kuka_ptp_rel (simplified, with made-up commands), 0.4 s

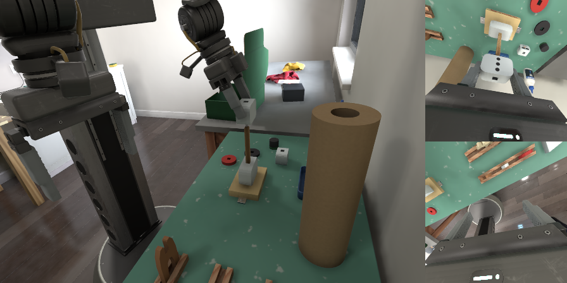R joints 83 41 -96 124 -84 -10 172, 416 -258 252, 0 0 -100, 0 -100 0, 110. L joints 97 -3 -126 112 -69 -26 39, 474 75 226, 40 10 -91, -23 97 0, 61. Torso joints 848. Base. Camera 727 -376 422, -55 69 -48, 81 57 -10

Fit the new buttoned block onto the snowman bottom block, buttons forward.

L: PTP_REL {A1 -5.63, A2 -0.35, A3 -2.67, A4 -5.07, A5 2.41, A6 -3.87, A7 -3.51}
L: GRIP(51.7)
